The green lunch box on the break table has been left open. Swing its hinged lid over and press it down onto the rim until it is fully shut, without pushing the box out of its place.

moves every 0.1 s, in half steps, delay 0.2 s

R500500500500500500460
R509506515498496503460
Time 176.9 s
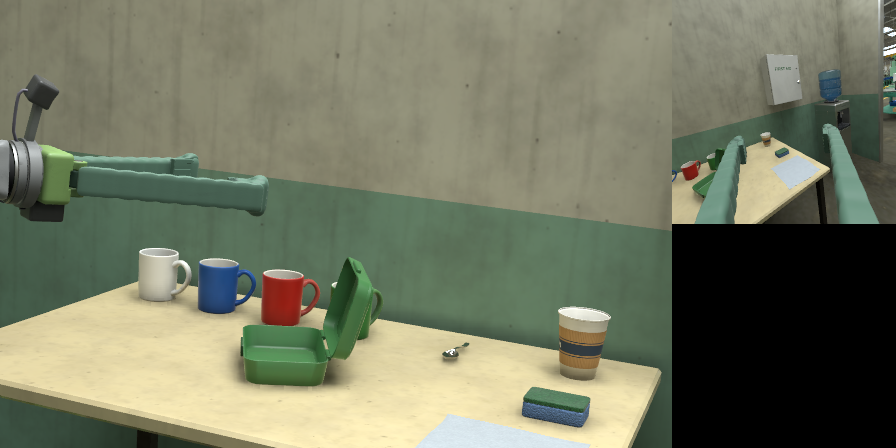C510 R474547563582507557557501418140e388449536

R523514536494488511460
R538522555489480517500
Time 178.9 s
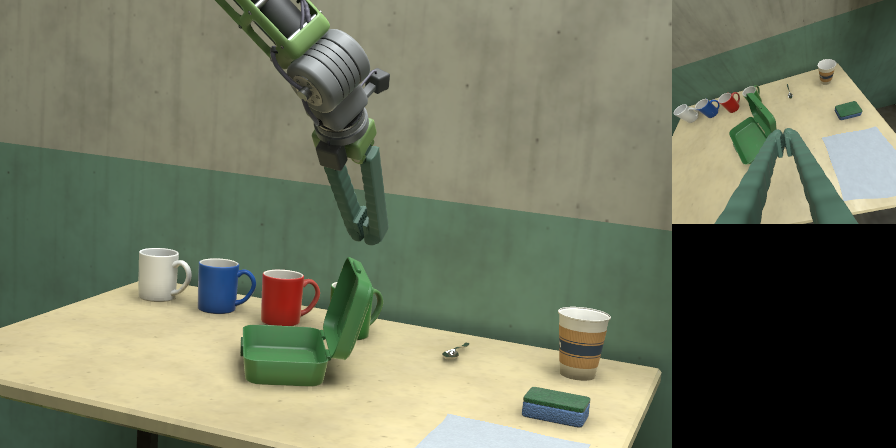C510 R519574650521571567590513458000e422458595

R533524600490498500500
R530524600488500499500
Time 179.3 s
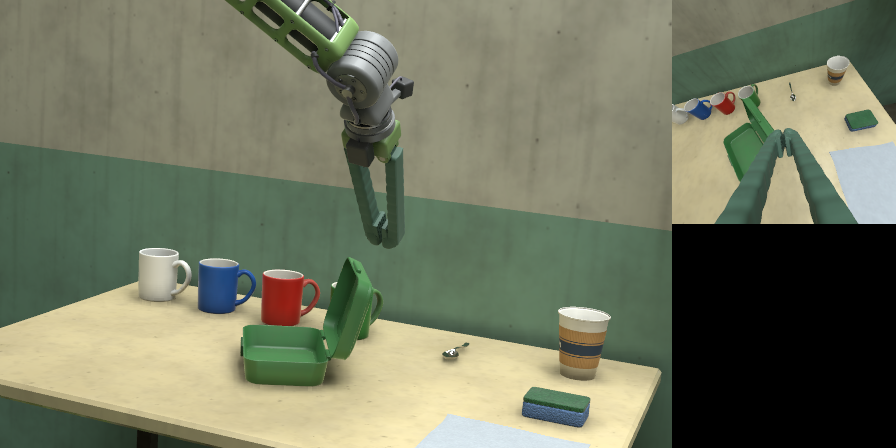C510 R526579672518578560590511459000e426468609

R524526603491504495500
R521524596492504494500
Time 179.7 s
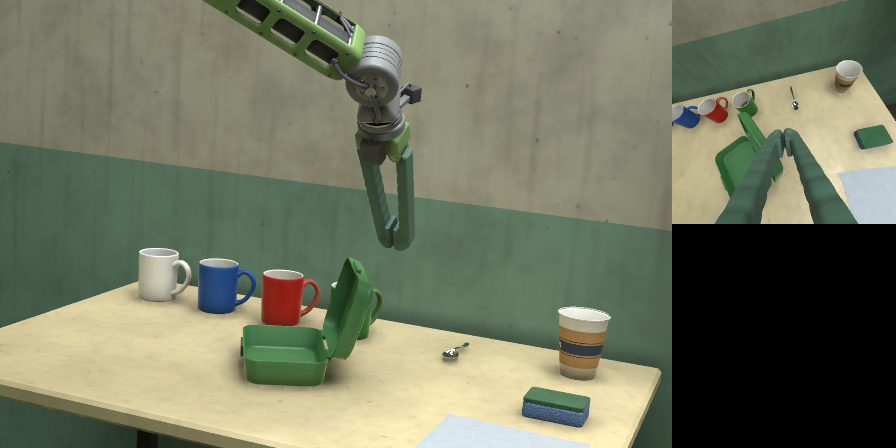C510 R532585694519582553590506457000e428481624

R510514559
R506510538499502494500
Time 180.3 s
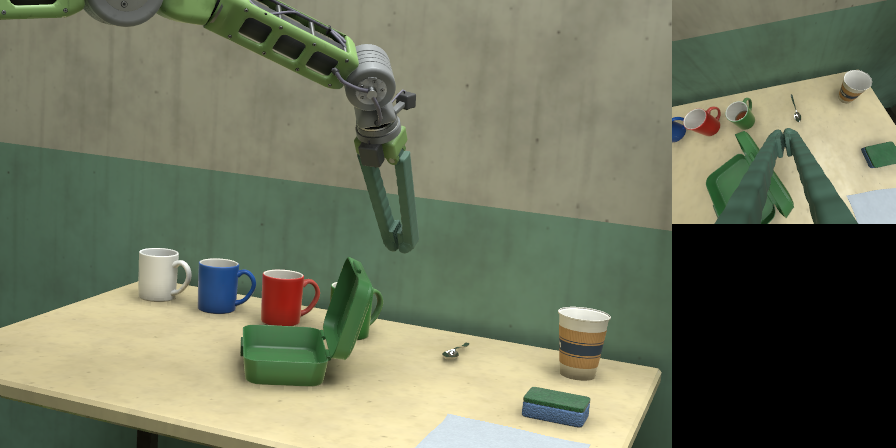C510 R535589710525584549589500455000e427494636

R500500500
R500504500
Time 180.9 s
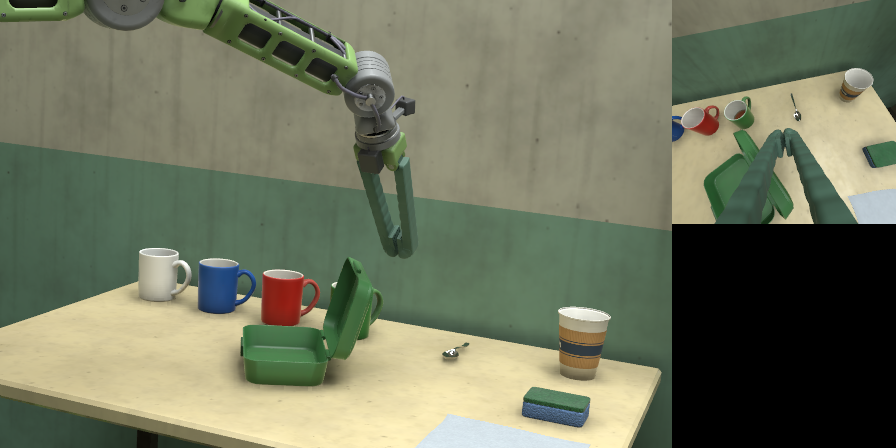C510 R534593710525584549589500455000e427495636

R496558499
R488542499500500500500
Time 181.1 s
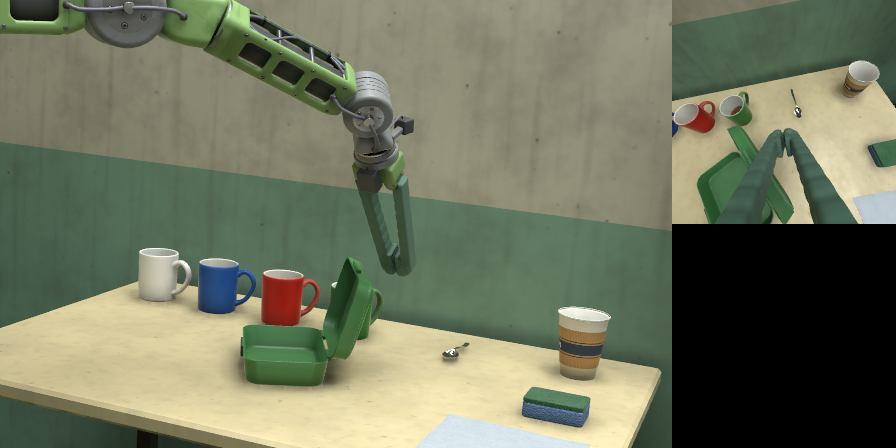C510 R535600710525584549589500455000e428501636

R474514497
R460490496497498500500
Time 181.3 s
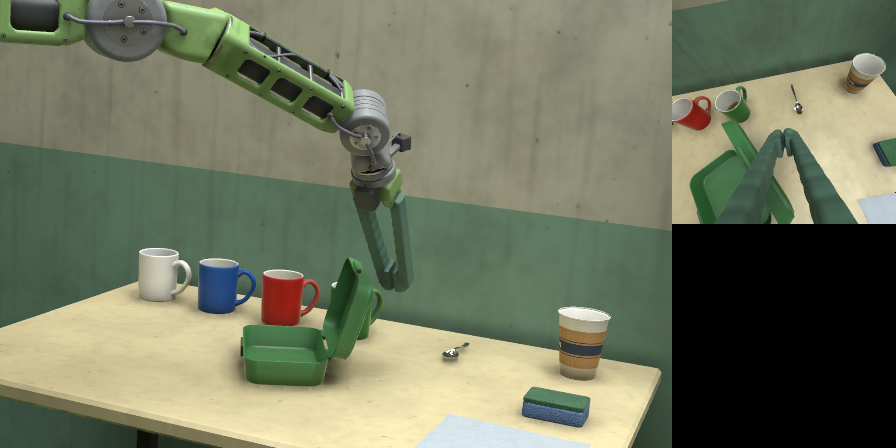C510 R534607709525583549589500455000e428505636

R447476494497496500500
R437476493498496503500
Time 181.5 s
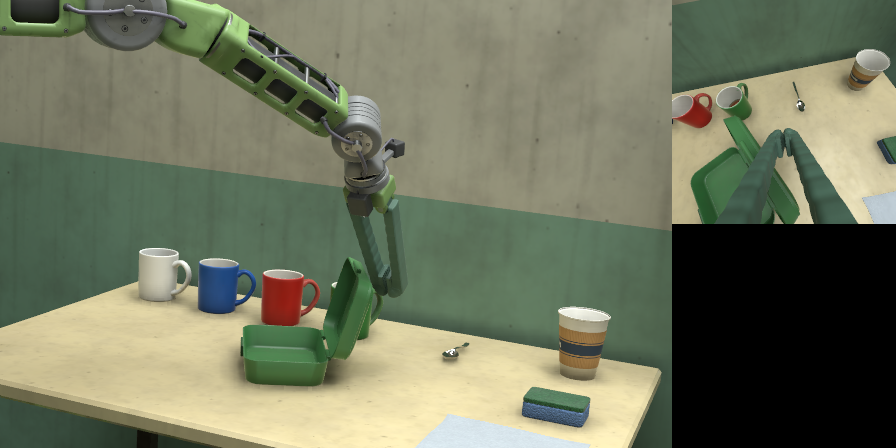C510 R531607709525583549589500455000e428501637

R429480493498496503500
R422486492496494502500
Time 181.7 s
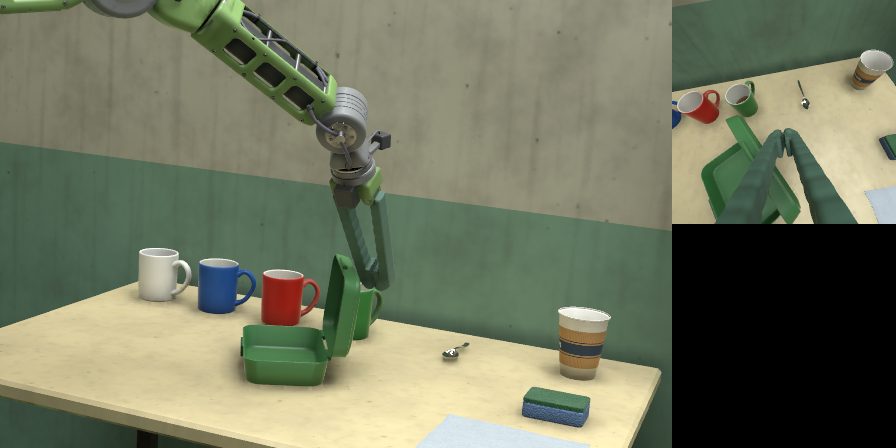C510 R524605709524584549590499456000e426491637

R418498491495494503500
R419508493496494505500
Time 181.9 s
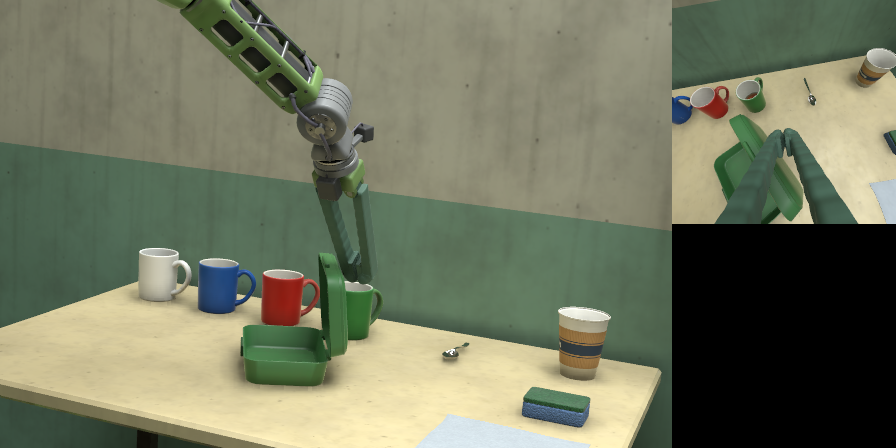C510 R516602708524584549591499457000e424481637

R422520492498494503500
R425528492498494503500
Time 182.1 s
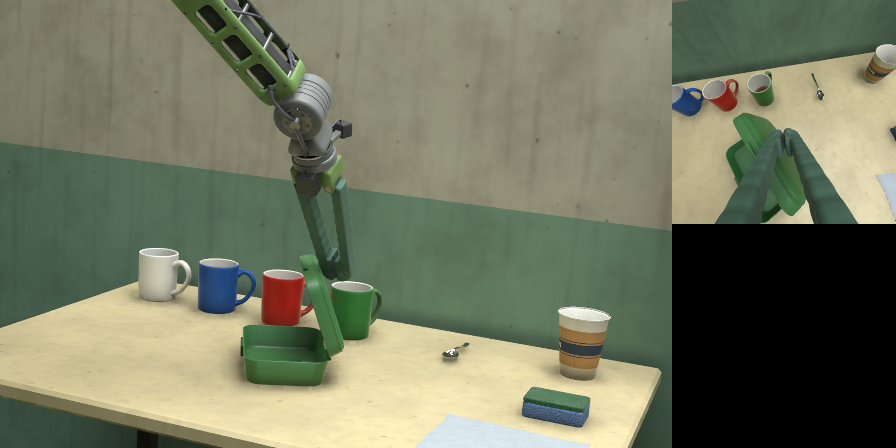C510 R507602707522585548591499459000e421473638

R429538493495494503500
R437546496
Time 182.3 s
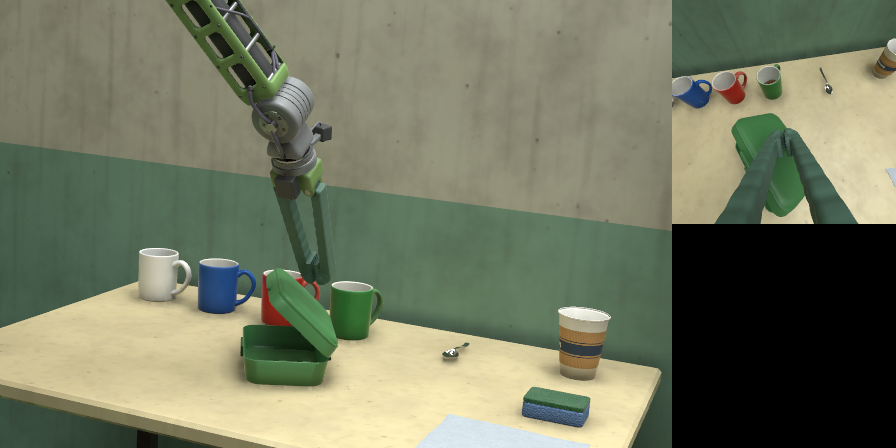C510 R499605706521585548592499461000e419468638

R442552495498496503500
R451550494499494502500
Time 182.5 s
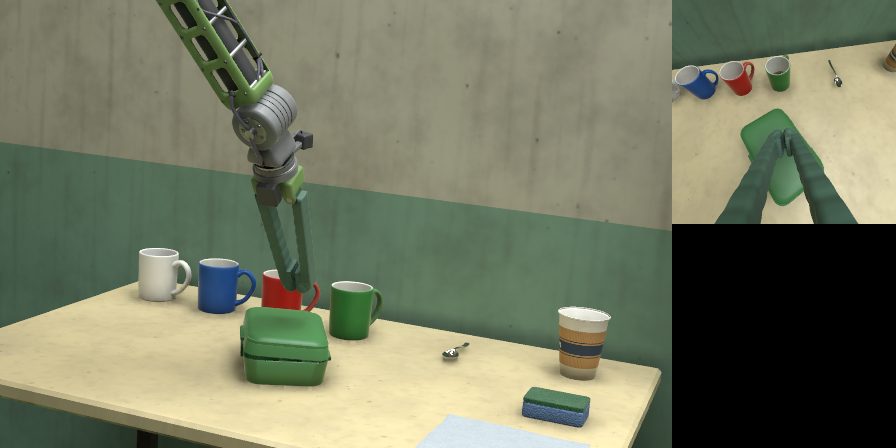C510 R492609706519586547593499463000e417466639

R461542495499496502500
R467536497499498502500
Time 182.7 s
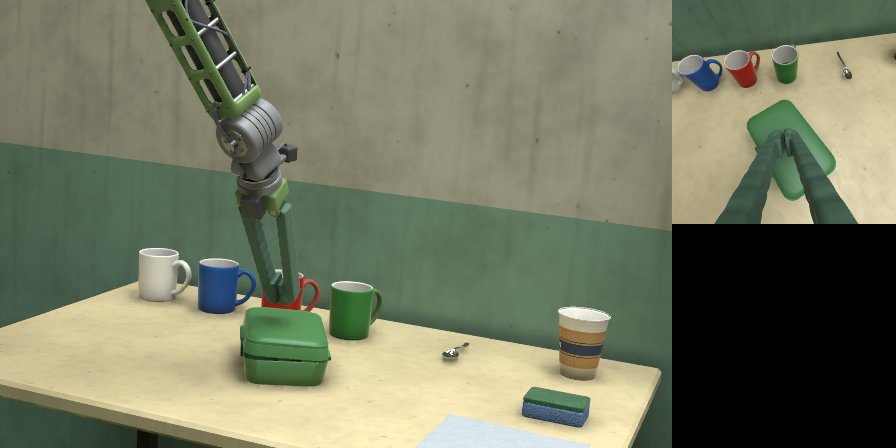C510 R485615705518587547593500464000e417467641

R478534498
R488532499
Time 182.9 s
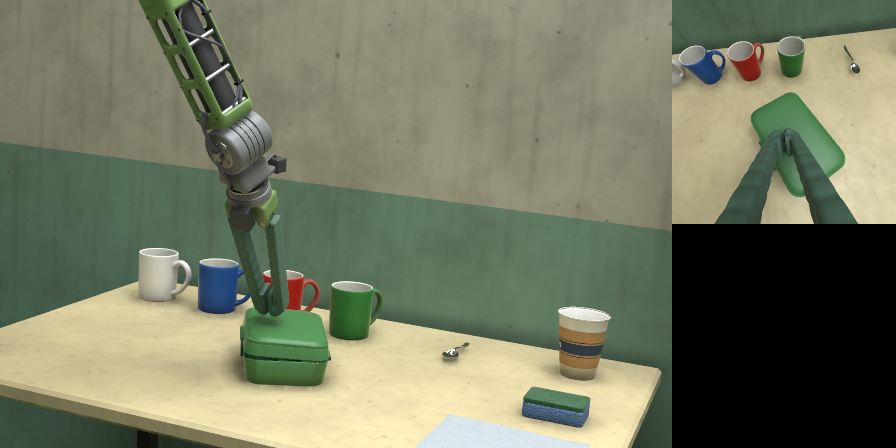C510 R482619705517587546594500465000e417468642

R496530499
R497534500
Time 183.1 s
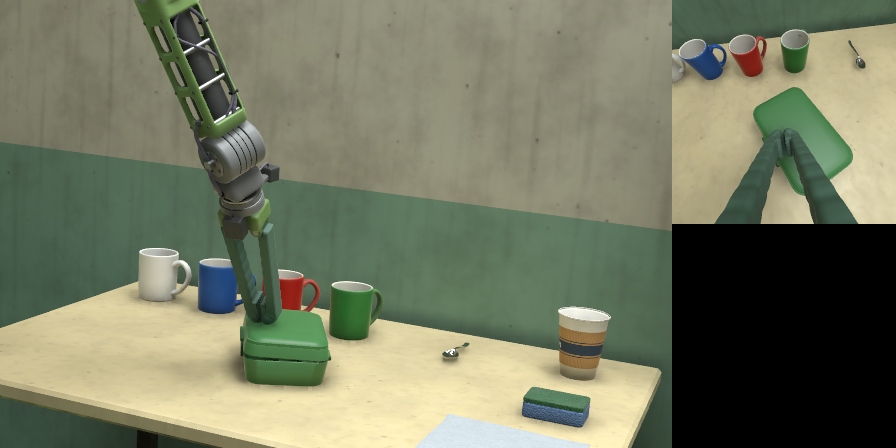C510 R480623705517587547594500465000e418470643

R497534500
hold
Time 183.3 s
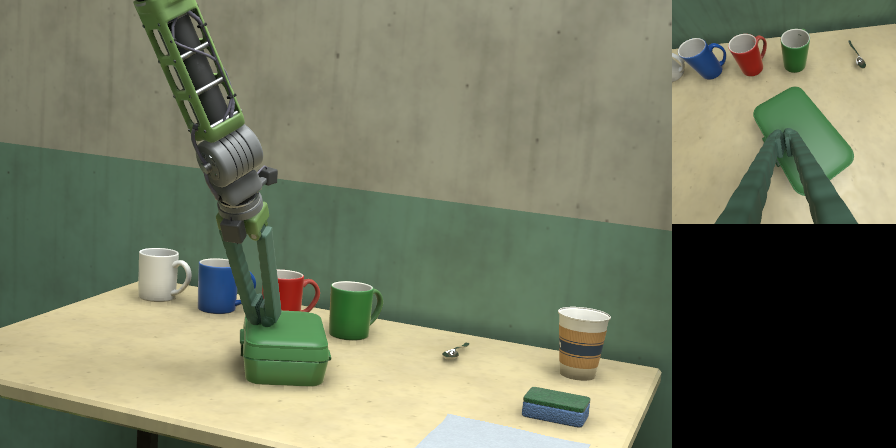C510 R479623705518586547594499465000e418471643

hold
R497504500499498502500
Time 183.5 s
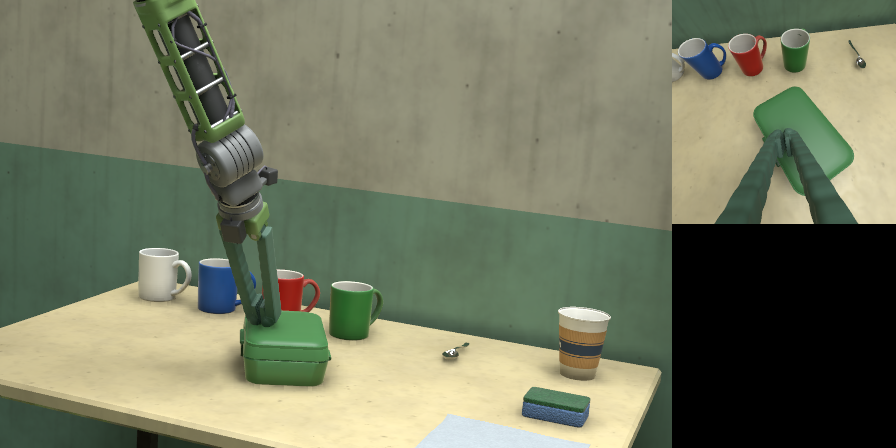C510 R480623705518587547594500465000e418471643

R497474500499498502540
R495436496499500502540
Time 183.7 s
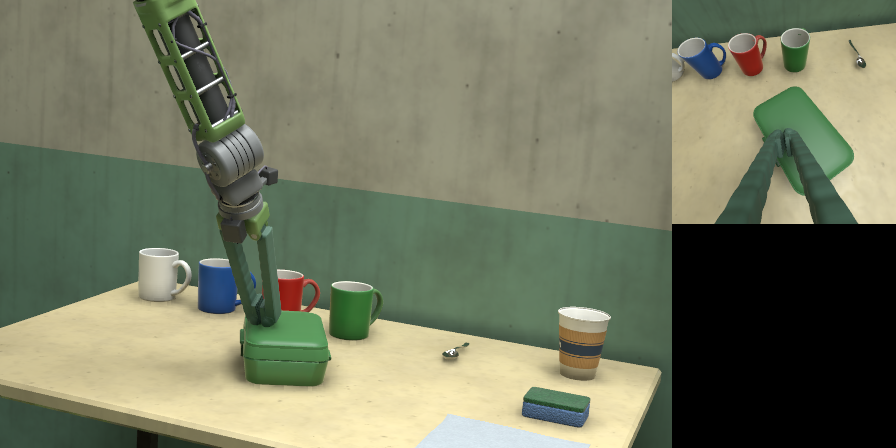C510 R479623705518587547594500466000e418471643

R487408490500500500540
R473412479499500502540
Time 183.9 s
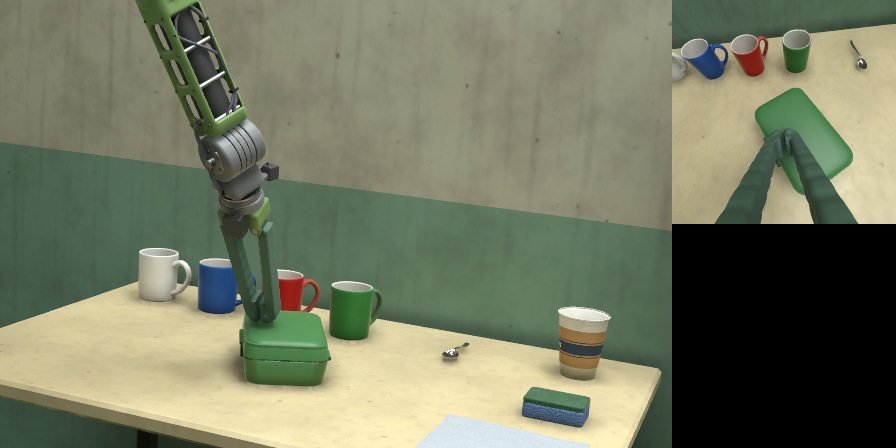C510 R479620705517587546594500466000e417469643

R458422469498500503540
R453430466497500500540
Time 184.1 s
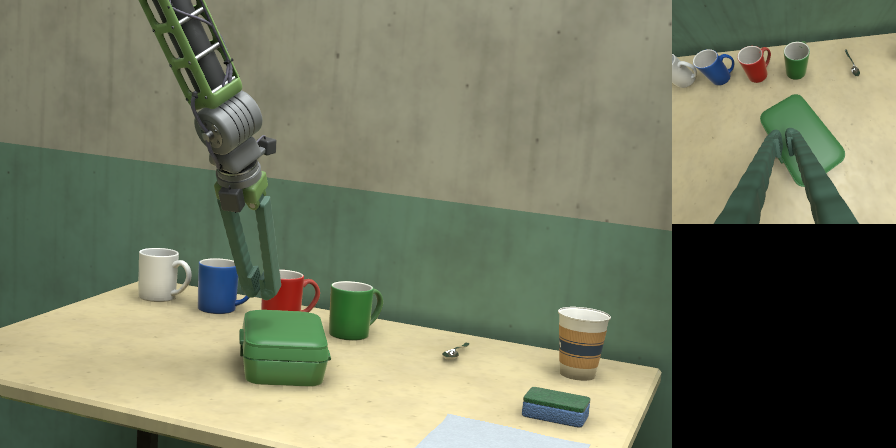C510 R477609703517587546594500466010e414461641

R456438468497498500540
R463454476498500503540
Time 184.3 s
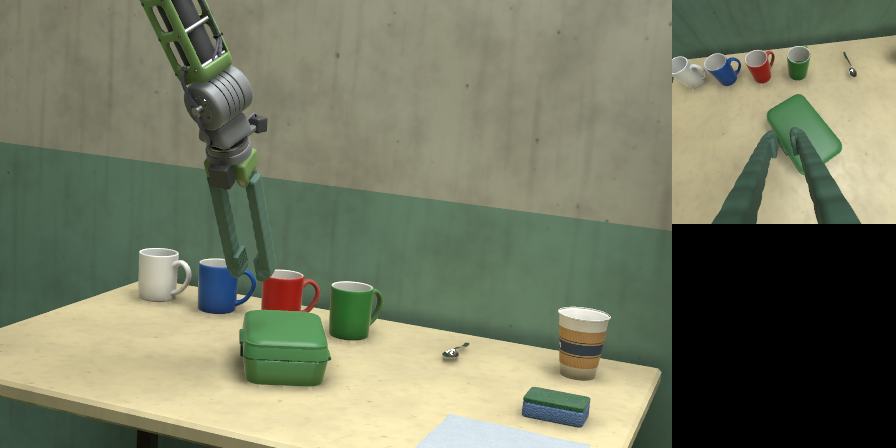C510 R472601700517587546594500466028e409452638

R472466481498500503540
R485482490499498502540
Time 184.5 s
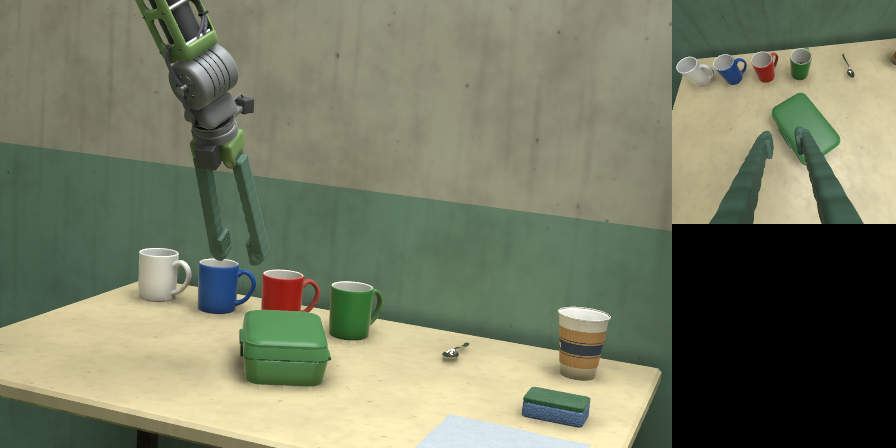C510 R468594697517588545594499466046e404444636

R495494496499498502540
R500502500499500502540
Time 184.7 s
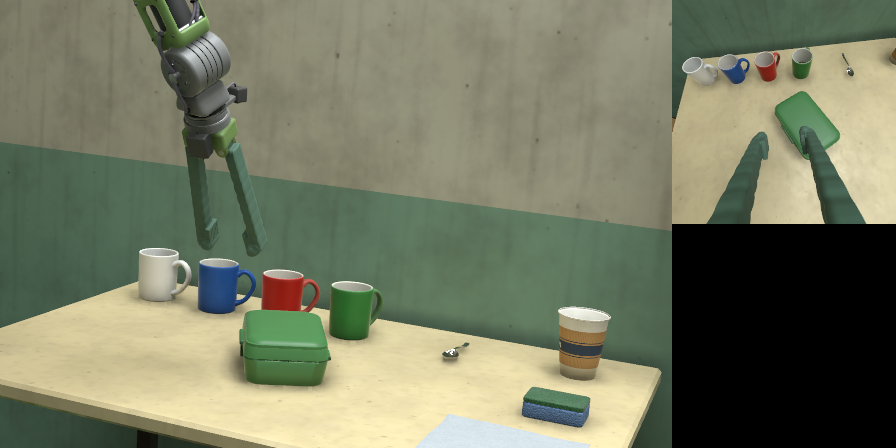C510 R465591695517588544594499466064e401440634

R500500500500500500540
R500500500500500500540
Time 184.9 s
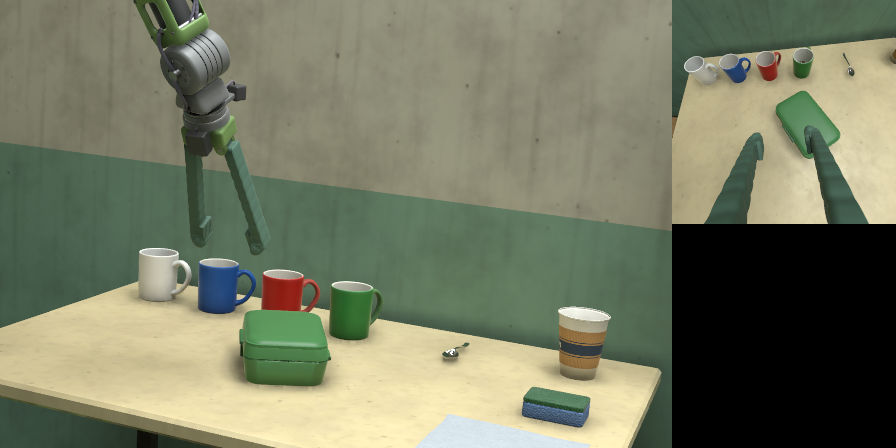C510 R465591695516588544594500466082e401439634

R502500501500500500540
R500500500500500500536
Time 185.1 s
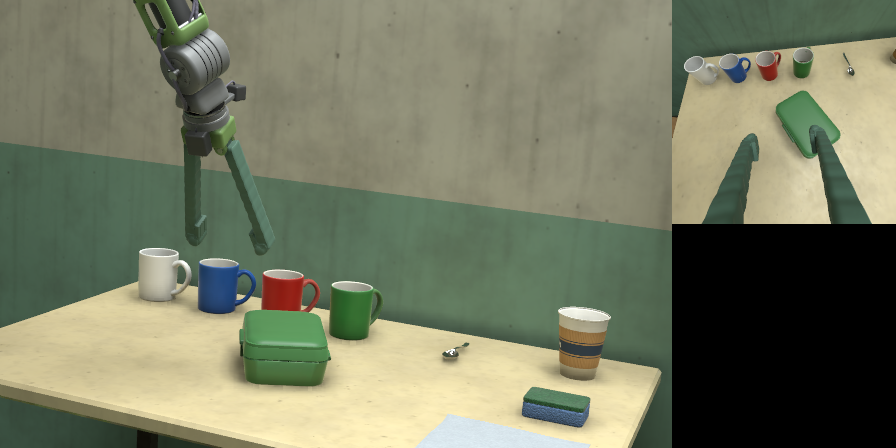C510 R465591695516588544594500466100e401439634

R500500500
R500500500
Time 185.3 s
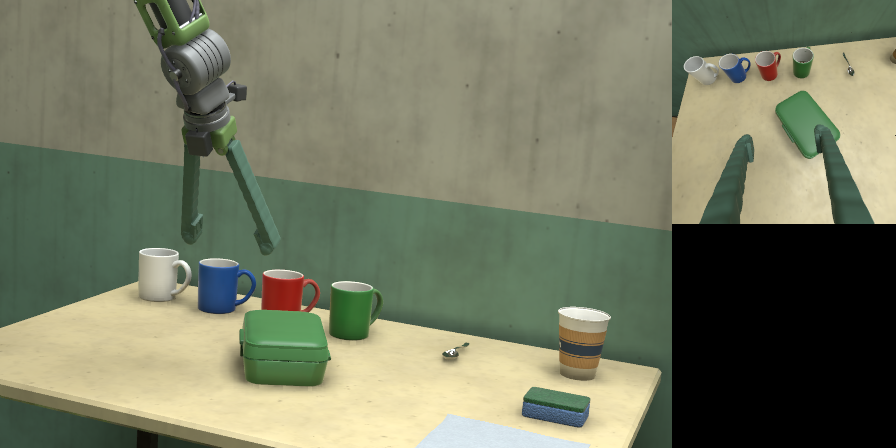C510 R465591695516588544594500466118e401439634

hold
hold
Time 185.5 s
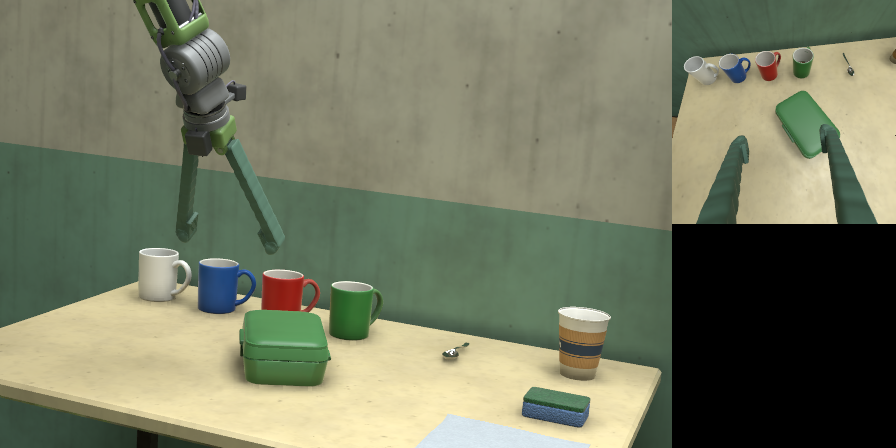C510 R465591695516588544594500466136e401439634

hold
hold
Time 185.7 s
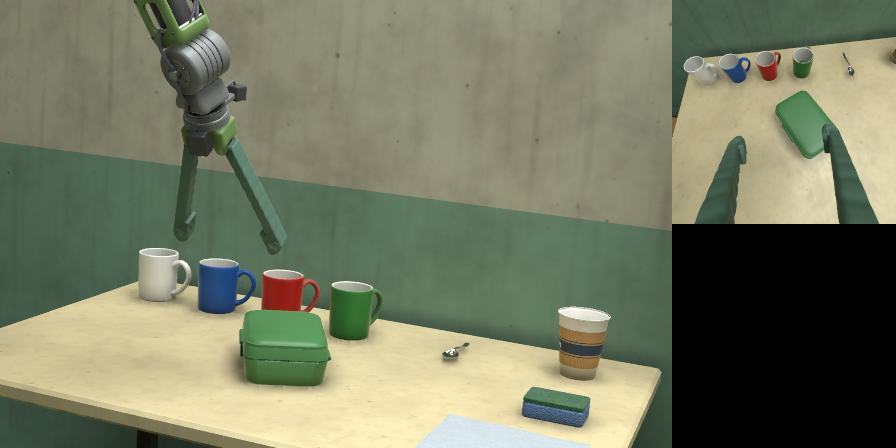C510 R465591695516588544594500466140e401439634

hold
hold
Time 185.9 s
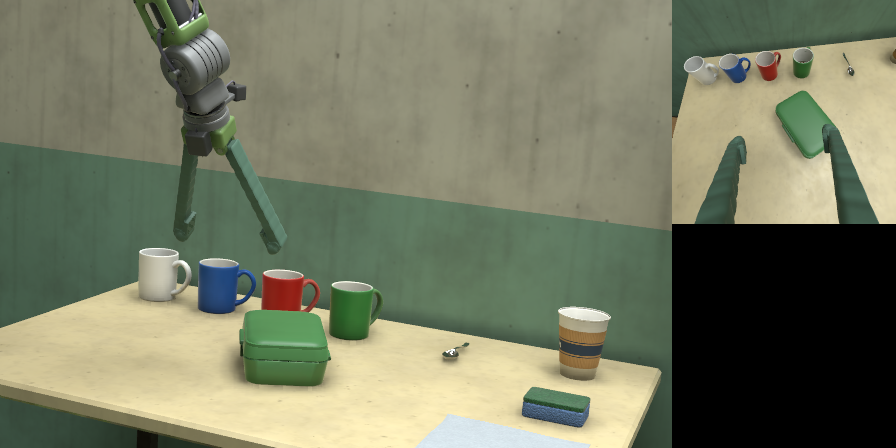C510 R465591695516588544594500466140e401439634

hold
hold
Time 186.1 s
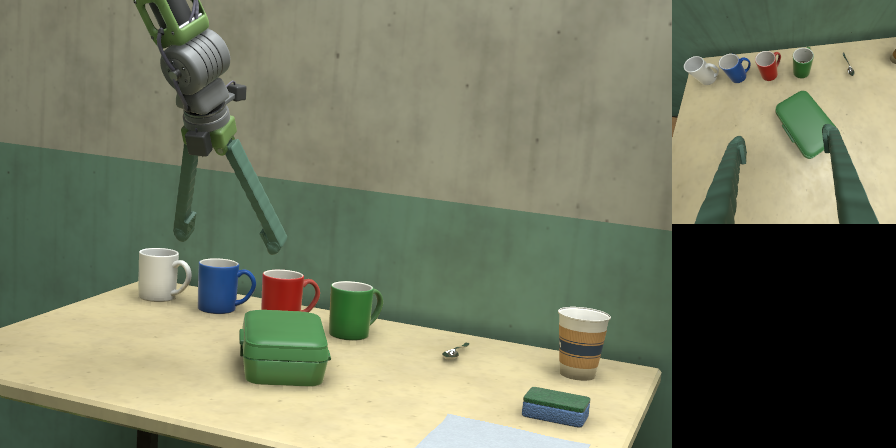C510 R465591695516588544594500466140e401439634

hold
hold
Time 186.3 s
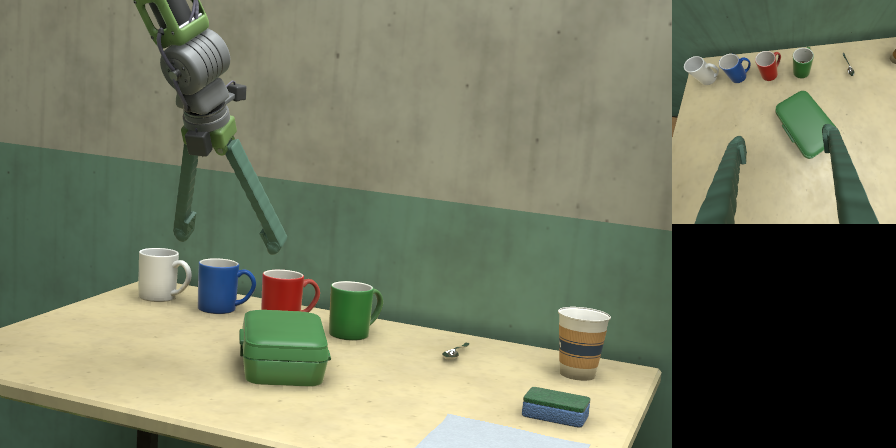C510 R465591695516588544594500466140e401439634

done
